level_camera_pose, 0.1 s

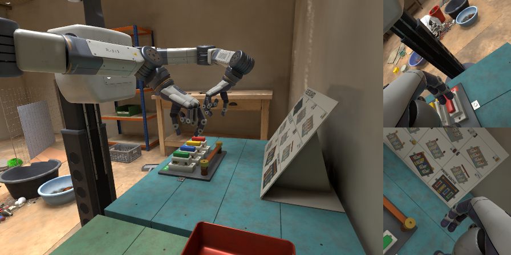R -19 164 594, -1 100 -1, 98 1 -17, 38, tips 15 20 124, 24 73 125, 7 73 125, -10 40 66, -22 39 59. L 97 166 862, 1 100 -1, 95 -1 -32, 37, tips 15 -21 124, 24 -73 126, 6 -73 125, -9 -40 66, -21 -39 60. Base. Camera 1138, -1 25 97, 100 5 0
R495541398499600499598501483038t500500500i500500500m500500500r500500500l500500500 L524541465501600499595499468037t500500500i500500500m500500500r500500500l500500500 B500500500

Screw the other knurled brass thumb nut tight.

R489540393499600500598501522038r500500499 L524540472500600500600500505038m500499500
